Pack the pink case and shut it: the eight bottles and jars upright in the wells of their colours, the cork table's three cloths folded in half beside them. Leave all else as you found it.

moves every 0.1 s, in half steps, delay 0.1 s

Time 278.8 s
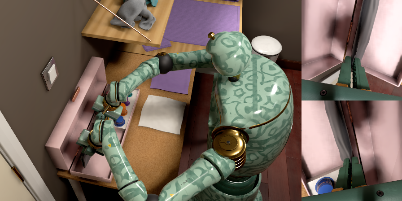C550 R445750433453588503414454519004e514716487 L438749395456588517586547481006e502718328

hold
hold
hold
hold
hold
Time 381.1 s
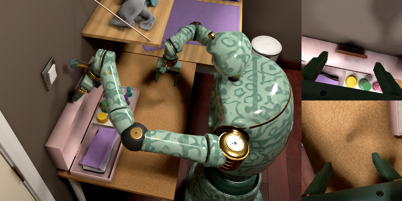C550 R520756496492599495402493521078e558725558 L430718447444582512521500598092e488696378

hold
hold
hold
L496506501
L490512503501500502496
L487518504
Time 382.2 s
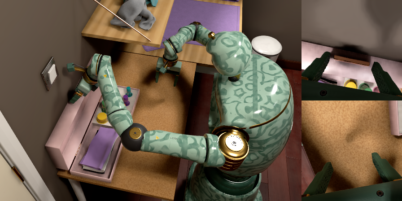C550 R520756496492600495402493521078e558725558 L425724448444582512521500598084e488699380

hold
L500500500
hold
L502500499501500502496
hold
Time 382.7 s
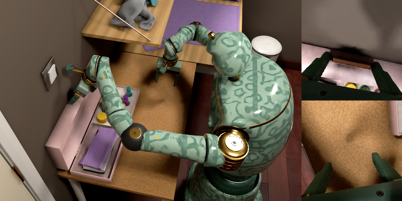C550 R520756496492599495402493521078e558725558 L424725448444582512521500598084e488700380

L499498498500500500496
hold
L502498499500500500496
hold
L502498499500500500496
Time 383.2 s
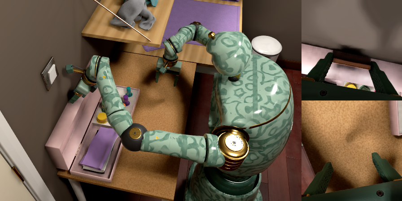C550 R520756496492599495402493521078e558725558 L424725448443582512521500598072e488700380

hold
hold
hold
L502498499500500500496
hold
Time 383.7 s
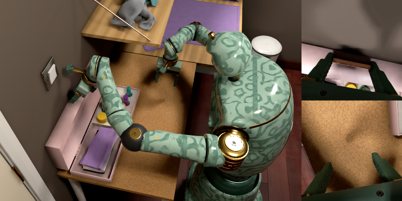C550 R520756496492600495402493521078e558725558 L424725448444582512521500598070e488700380

hold
hold
hold
L510496499
L522496495501502502500
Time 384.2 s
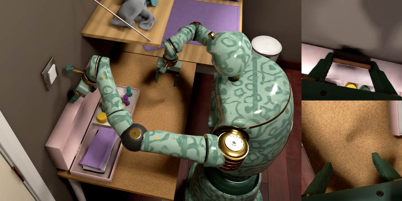C550 R520756496492599495402493521078e558725558 L424725448444582512521500598070e488700380

L534494494501502504500
L541496491502502506500
L543498491502502506500
L543500491500500506500
L543502491499500504500
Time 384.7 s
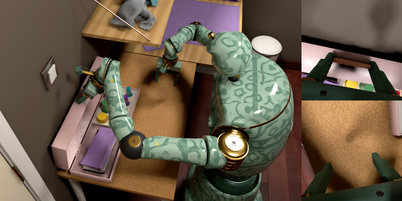C550 R520756496492599495402493521078e558725558 L433724446439578514522499598070e487701371

L543504491502500506500
L543508491502500506500
L543510491500500506500
L541512491499500504500
L541514491499502504500
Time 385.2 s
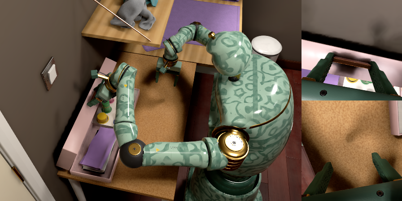C550 R520756496492599495402493521078e558725558 L444726443434573515521499598070e488702364

L541516491499502504500
L539518492499502504500
L539520492500500506500
L537522493500500506500
L536524493499502504500
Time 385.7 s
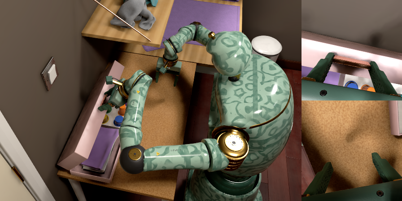C550 R520756496492599495402493521078e558725558 L455730441429568516521499598070e488703361

L536526493499502504500
L534528494500500506500
L532530494500500506500
L530530495502500506500
L528532496502502506500
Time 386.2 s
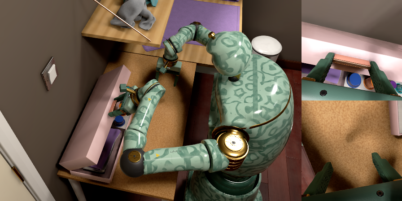C550 R520756496492599495402493521078e558725558 L463736439425564516521499598070e488705360

L526534496500502506500
L524536497500500506500
L524538497500500506500
L522538497500502506500
L518538498500502506500
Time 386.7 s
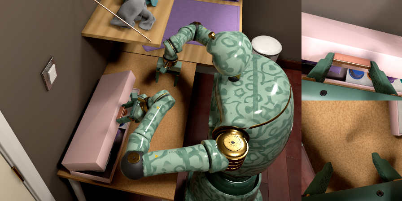C550 R520756495492599495402493521078e558725558 L471746437421558518521499598070e488712361

L516538499500502506500
L512536498499500504500
L508530500501500504500
L506526500501500504500
L504520501e500508506
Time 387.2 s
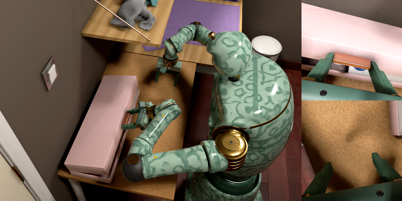C550 R520756496492599495402493521078e558725558 L475754437418554518521499598070e489718362

hold
L499502503498500501500
hold
hold
hold
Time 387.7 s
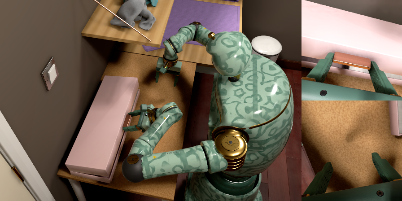C550 R520756495492599495402493521078e558725558 L476757436417553518521499598070e489719362

hold
L497500503
hold
hold
hold
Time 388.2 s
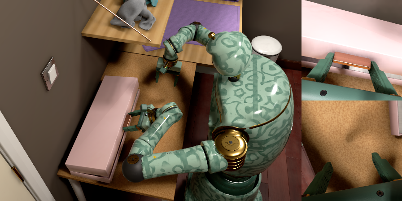C550 R520756495492599495402493521078e558725558 L476757436417553518521499598070e489719362

hold
hold
hold
hold
hold
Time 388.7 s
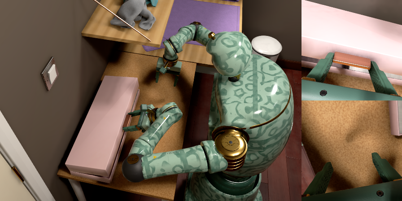C550 R520756495492599495402493521078e558725558 L476757436417553518521499598070e489719362

hold
hold
hold
hold
hold
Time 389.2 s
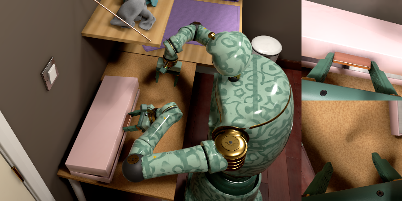C550 R520756495492599495402493521078e558725558 L476757436417553518521499598070e489719362

hold
hold
hold
hold
hold
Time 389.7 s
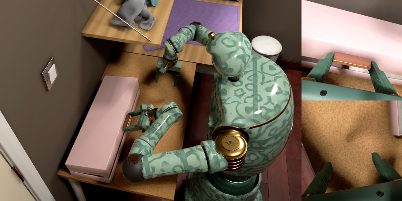C550 R520756495492599495402493521078e558725558 L476757436417553518521499598070e489719362

hold
hold
hold
hold
hold
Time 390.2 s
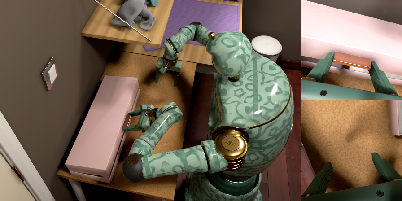C550 R520756495492599495402493521078e558725558 L476757436417553518521499598070e489719362

hold
hold
hold
hold
hold
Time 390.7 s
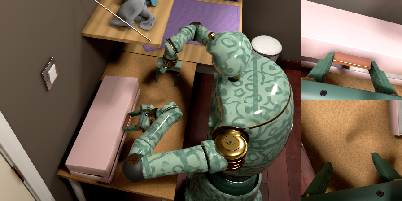C550 R520756495492599495402493521078e558725558 L476757436417553518521499598070e489719362

hold
hold
hold
hold
hold
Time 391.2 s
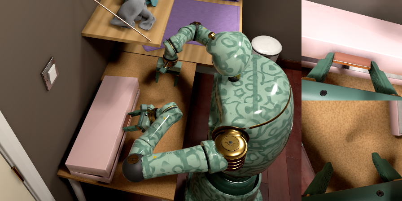C550 R520756495492599495402493521078e558725558 L476757436417553518521499598070e489719362

hold
hold
hold
hold
hold
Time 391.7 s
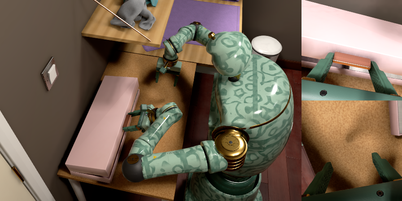C550 R520756495492599495402493521078e558725558 L476757436417553518521499598070e489719362

hold
hold
hold
hold
L497500503
